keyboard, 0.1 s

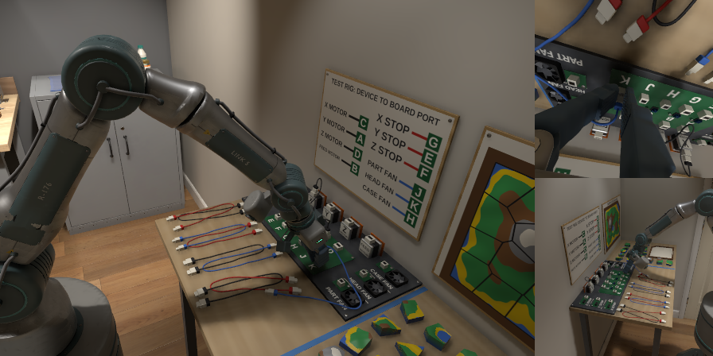R 149 589 666, 37 91 21, -48 -1 88, 10. Base. Camera 628, 2 49 87, 100 -5 0

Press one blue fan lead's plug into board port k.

> x10
